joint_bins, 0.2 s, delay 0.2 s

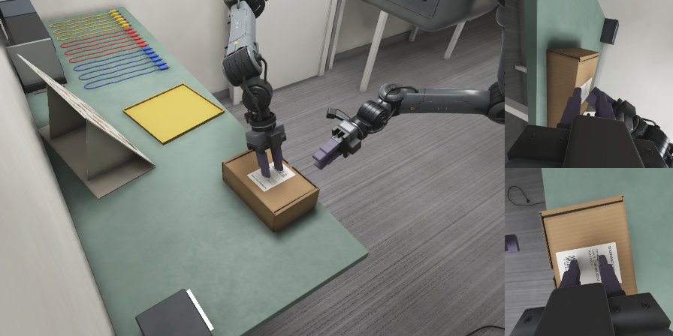R joints 55 19 -80 82 -63 -18 45, 443 28 924, -2 37 -93, 100 8 1, 34. L joints -28 11 -53 106 58 -1 90, 321 80 938, 94 7 -33, 33 3 94, 27. Torso joints 572. Base. Camera 891 580 1622, -41 -59 -70, -84 54 3

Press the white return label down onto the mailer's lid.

127 129 127 128 129 127 127 93 119 151 139 148 123 111 137 217 128 128 128 128
